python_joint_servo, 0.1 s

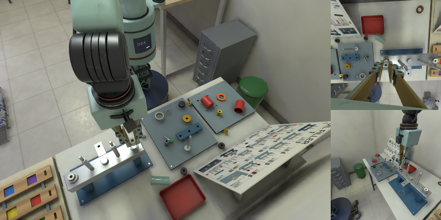R joints 25 43 81 1 57 -15, 840 -371 196, 0 1 -100, -18 -98 -1, 19. Torso joints 153. Base. Camera 1126 -413 764, -48 28 -83, 51 86 0
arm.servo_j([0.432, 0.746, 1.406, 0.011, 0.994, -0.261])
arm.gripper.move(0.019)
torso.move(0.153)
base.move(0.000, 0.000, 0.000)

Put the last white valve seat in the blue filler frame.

arm.servo_j([0.431, 0.750, 1.416, 0.004, 0.975, -0.255])
arm.gripper.move(0.011)
